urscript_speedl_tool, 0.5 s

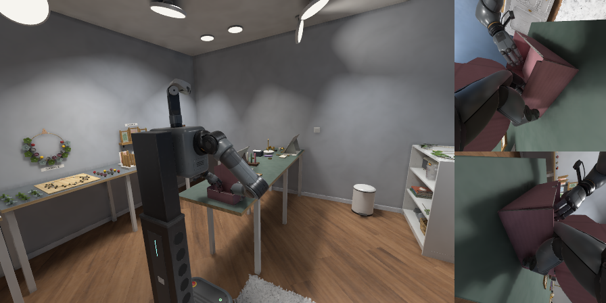R 75 619 1321, 40 73 56, -82 1 58, 3, tips 17 33 123, 24 52 124, 6 52 124, -13 53 120. L -114 596 1453, 31 85 43, -81 0 59, 28, tips 17 -25 123, 26 -72 125, 6 -68 124, -14 -68 121. Base. Camera 649, -1 20 98, 100 4 0

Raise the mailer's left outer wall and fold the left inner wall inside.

speedl(in_tool([0.000, 0.000, 0.000, 0.00, 0.00, 0.00]), a=5) # right
rq_move(255) # right
set_thumb([0.000, 0.000, 0.000]) # right
set_index([0.000, 0.000, 0.000]) # right
set_middle([0.000, 0.000, 0.000]) # right
set_ring([0.000, 0.000, 0.000]) # right
speedl(in_tool([0.010, 0.001, 0.017, -0.01, 0.00, 0.00]), a=5) # left
rq_move(188) # left
set_thumb([0.000, 0.000, 0.000]) # left
set_index([0.000, 0.009, 0.000]) # left
set_middle([0.000, 0.000, 0.000]) # left
set_ring([0.000, 0.000, 0.000]) # left
set_base([0.000, 0.000, 0.000])
